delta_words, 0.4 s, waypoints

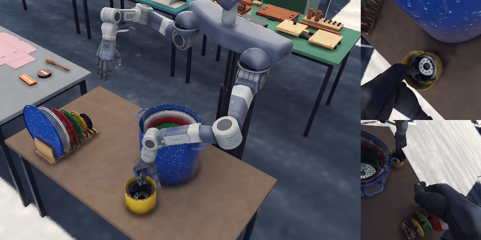R -276 868 1402, 1 97 23, -17 23 -96, 15, tips 51 87 77, 21 116 120, 4 118 123, -14 120 117, -30 109 99. L -71 1161 959, 22 82 -53, 57 -55 -61, 96, tips 14 25 118, 21 -110 123, 4 -113 124, -10 -40 66, -21 -39 60. Base. Camera 1345, 3 64 77, 100 -5 0

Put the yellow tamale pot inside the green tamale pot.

R right 45 down 82 near 110 tipaway 8 ccw 11 tipleft 1 open 1t500500500i500500500m500500500r500500500l500500500 L up 1 near 17 tipaway 1 cw 5 tipright 3t500500500i500499500m500500500r500500500l500500500 B500500500
